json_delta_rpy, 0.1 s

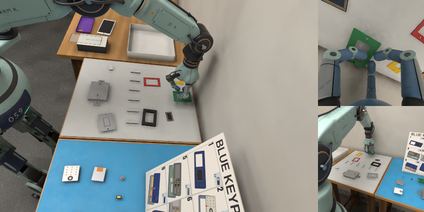R 582 300 34, 1 -1 -100, -35 94 -1, 15, tips 0 -17 133, 12 8 132, -12 8 131. Base. Camera 563 -304 638, -6 63 -77, 95 27 15

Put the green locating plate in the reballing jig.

{"arm": {"position": {"x": -14.5, "y": -4.6, "z": 6.3}, "rotation": {"roll": 0.0, "pitch": -0.1, "yaw": -4.6}, "grip": 0.08}}
